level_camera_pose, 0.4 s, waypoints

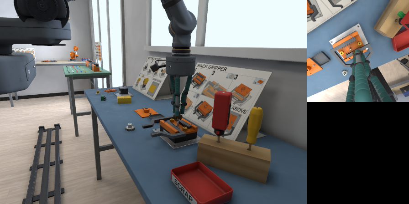R 95 230 659, 1 100 0, 65 0 -76, 16. Base. Camera 1199, 0 29 96, 100 -2 0
R524557415501600500565500424016 B500500500

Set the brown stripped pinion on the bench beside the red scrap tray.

R517567384501600500565500424009
